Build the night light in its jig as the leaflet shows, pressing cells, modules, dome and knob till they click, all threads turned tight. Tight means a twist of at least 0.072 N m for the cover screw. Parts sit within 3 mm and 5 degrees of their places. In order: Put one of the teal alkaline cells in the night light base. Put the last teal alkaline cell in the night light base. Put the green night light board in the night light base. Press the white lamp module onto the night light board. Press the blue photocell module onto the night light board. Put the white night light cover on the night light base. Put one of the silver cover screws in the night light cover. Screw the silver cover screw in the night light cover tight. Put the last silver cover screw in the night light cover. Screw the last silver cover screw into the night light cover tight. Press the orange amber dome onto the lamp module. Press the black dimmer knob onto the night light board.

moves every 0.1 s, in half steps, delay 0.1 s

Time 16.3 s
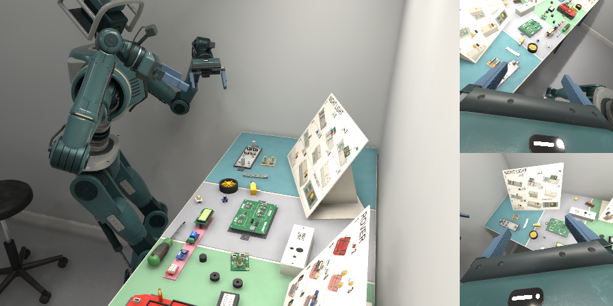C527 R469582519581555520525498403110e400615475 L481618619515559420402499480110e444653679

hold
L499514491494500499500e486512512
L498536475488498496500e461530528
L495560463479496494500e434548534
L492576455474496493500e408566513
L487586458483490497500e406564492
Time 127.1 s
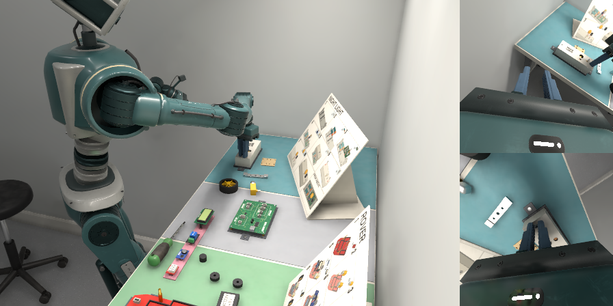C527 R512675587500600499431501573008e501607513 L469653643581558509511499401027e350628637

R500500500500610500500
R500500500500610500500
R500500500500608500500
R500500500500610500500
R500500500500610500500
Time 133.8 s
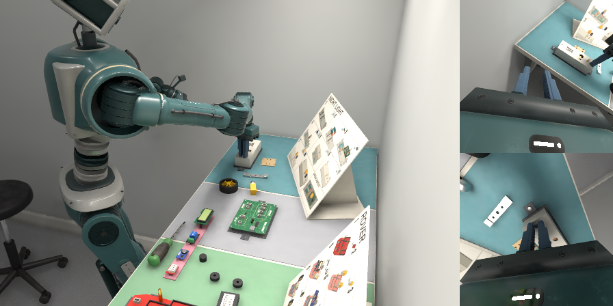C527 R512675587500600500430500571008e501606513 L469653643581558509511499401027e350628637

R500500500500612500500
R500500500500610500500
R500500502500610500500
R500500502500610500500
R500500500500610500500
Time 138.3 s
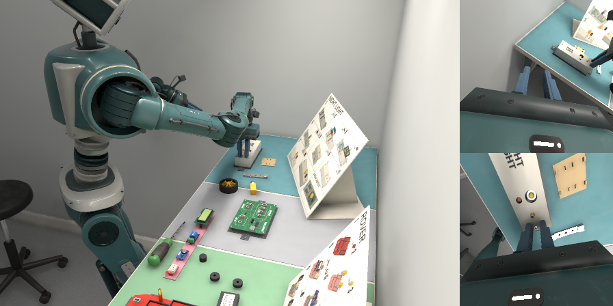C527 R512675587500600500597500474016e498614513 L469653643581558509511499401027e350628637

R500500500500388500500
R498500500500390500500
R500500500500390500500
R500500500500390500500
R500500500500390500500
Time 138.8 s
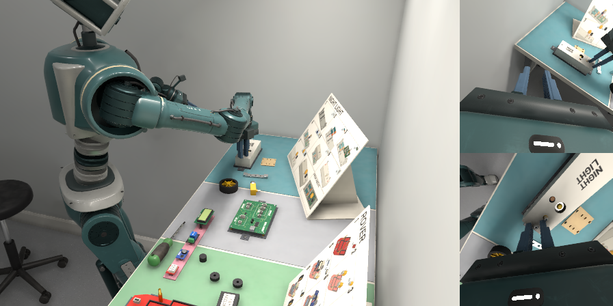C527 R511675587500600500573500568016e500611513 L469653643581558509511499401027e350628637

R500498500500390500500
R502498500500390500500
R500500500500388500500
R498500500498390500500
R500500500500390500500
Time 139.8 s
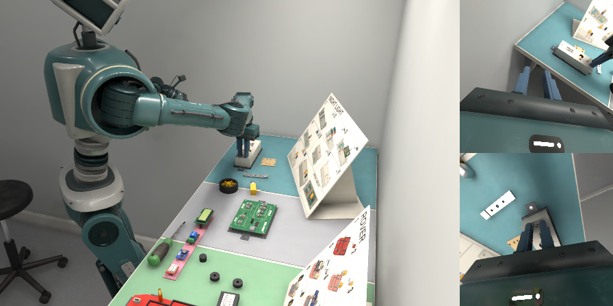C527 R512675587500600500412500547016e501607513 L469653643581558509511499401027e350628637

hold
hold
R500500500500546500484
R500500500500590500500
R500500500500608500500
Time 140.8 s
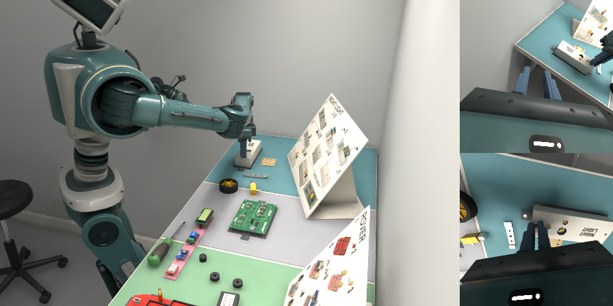C527 R512675587500600500503500600008e501609513 L469653643581558509511499401027e350628637

R500500502500610500500
R500500502500612500500e492518501
R500500502502612500500
R500502502502610500500
R502500502500610500500
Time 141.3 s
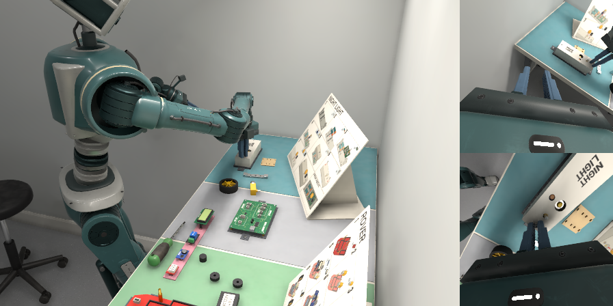C527 R511675586500600499587500550008e499612513 L469653643581558509511499401027e350628637

R502500502500610500500
R502500502502610500500
R502502502502610498500
R504500503500610498500
R503500505500610500500e487518504
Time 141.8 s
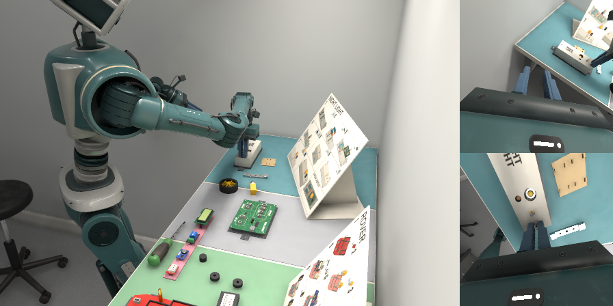C527 R511675586500600499588500453008e498615513 L469653643581558509511499401027e350628637

R504500503500612500500
R504502503500612498500
R504502503500610498500
R504502503500610498500
R504500501500610498500
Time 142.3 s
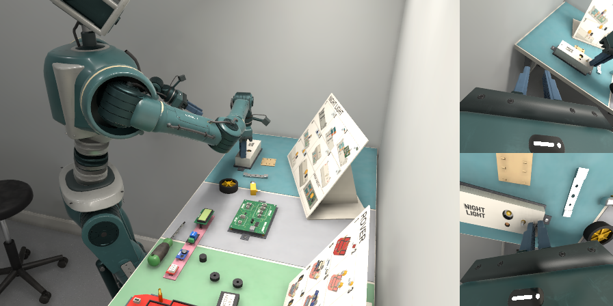C527 R511675587499600499507499400008e495619514 L469653643581558509511499401027e350628637

R504500501500610498500
R504502501500610498500e483520505
R504502501500610500500
R504502501502612500500
R502502500500604500500
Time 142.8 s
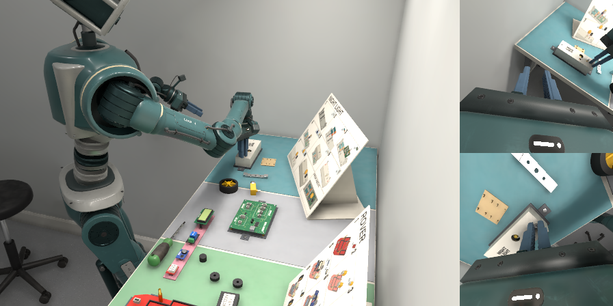C527 R511675587500600499419499441008e491624515 L469653643581558509511499401027e350628637

R502502500500566498500
hold
R502502498500504500500
hold
R502502498500492500510
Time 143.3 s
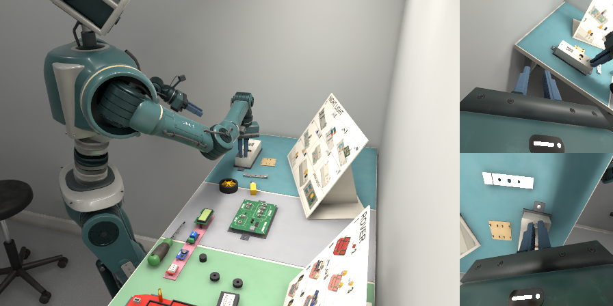C527 R511675587500600499401500487008e489626516 L469653643581558509511499401027e350628637

R502502498500454500508
R500500500500414500500
R500500500500394500500
R500500500500390500500
R500500500500390500500
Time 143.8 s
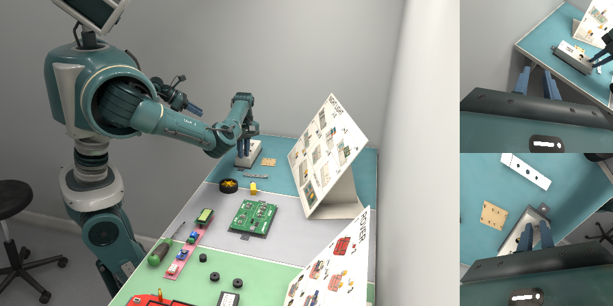C527 R511675587500600500420500439016e492623515 L469653643581558509511499401027e350628637

R498500500500390500500
R500500500500388500500e509490497
R500500500500390500500
R500500500500390500500
R500500500500390500500
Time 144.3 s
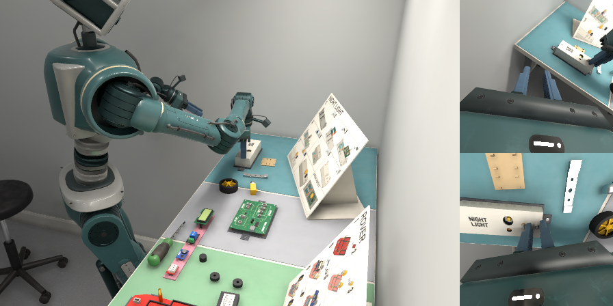C527 R512675587500600499509499400016e495620514 L469653643581558509511499401027e350628637

R500500500500390500500
R500500500500390500500
R500500500500390500500
R500500500500390500500
R500500500500390500500
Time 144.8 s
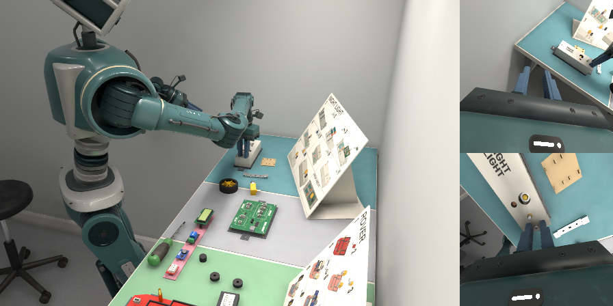C527 R512675587500600499589500455016e498615513 L469653643581558509511499401027e350628637

R500500500500390500500
R500500500500388500500
R500500500500390500500e502494500
R500500500500390500500
R498500500500390500500
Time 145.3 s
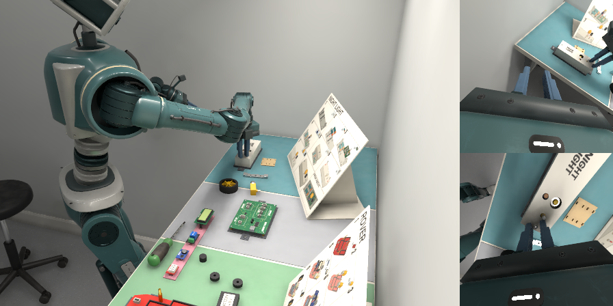C527 R512675587500600500585500553016e499612513 L469653643581558509511499401027e350628637

R500500500500390500500
R500500500500390502500
R500498500500390500500
R500498500500390500500
R500500500500390500500
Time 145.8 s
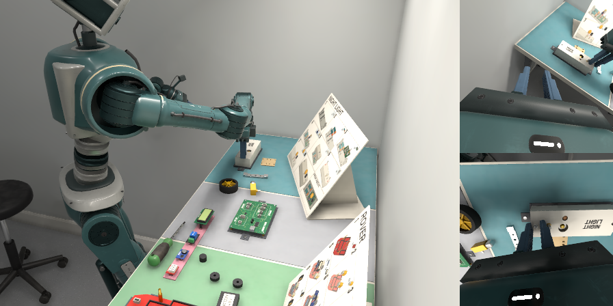C527 R512675587500600500500500600016e501608513 L469653643581558509511499401027e350628637

R500500500500388500500
R500500500500388500500
R500500500500398500500
R500500500500436500500
R500500500500476500500
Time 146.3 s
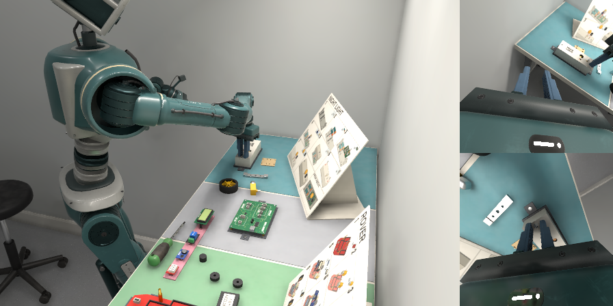C527 R512675587500600500416500555016e501606513 L469653643581558509511499401027e350628637

hold
hold
R500500500500546500484
R500500500500590500500e496516497
R500500500500608500500
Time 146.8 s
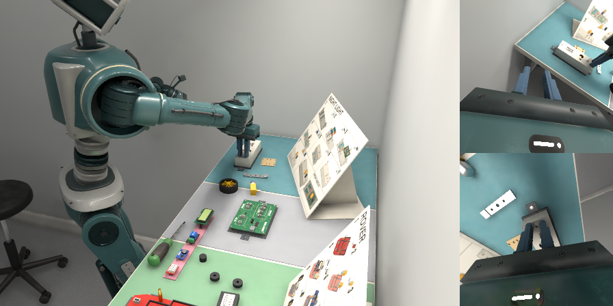C527 R512675587500600500417500556015e501606514 L469653643581558509511499401027e350628637

R500500500500610500500
R500500500500612500500
R500500502500610500500
R500500502500610500500
R500500500500612500500
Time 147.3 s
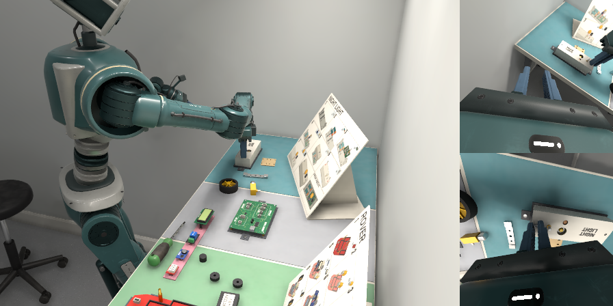C527 R512675587500600500502500600008e501609513 L469653643581558509511499401027e350628637

R500500500500612500500
R500500502500610500500
R500500502500610500500
R500502502500610500500e492518501
R502502502500610500500
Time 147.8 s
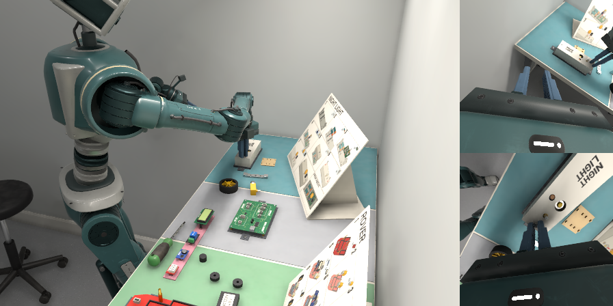C527 R511675586500600499586500550008e500611513 L469653643581558509511499401027e350628637

R502500502502610500500
R502500502502610498500
R502500502500610498500
R502500502500612500500
R504502503500610500500
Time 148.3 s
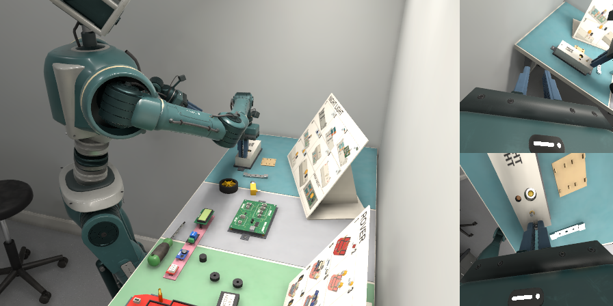C527 R511675586500600499589500454008e498615513 L469653643581558509511499401027e350628637

R504502503500610498500e488520502
R504500503500610498500
R504502503500612498500
R504502503500612498500
R504502503500610498500
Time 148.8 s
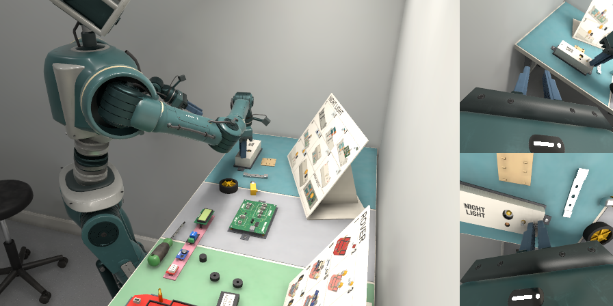C527 R511675587499600499507499400008e495619514 L469653643581558509511499401027e350628637

R504500501502610498500
R504500501502612498500
R504502501500612500500
R502502500500612500500e480520509
R502502500500602500500
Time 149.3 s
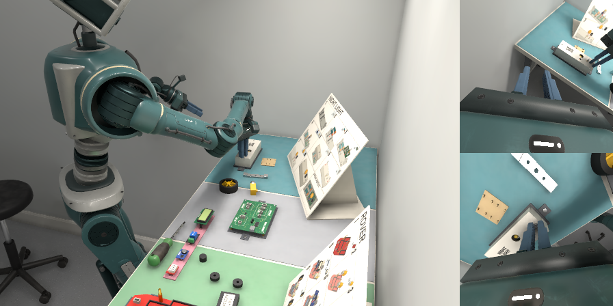C527 R511675587500600499419499442008e492623515 L469653643581558509511499401027e350628637

R502502500500564500500
R502502498500524500500
hold
hold
R502502500500456500510
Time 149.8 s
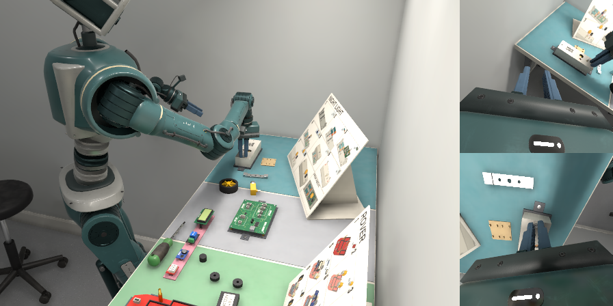C527 R511675587500600500401500487008e490626516 L469653643581558509511499401027e350628637

R502502500500410500508
R502502498500390498500
R498500500500390500500
R498500500500390500500
R500500500500388500500
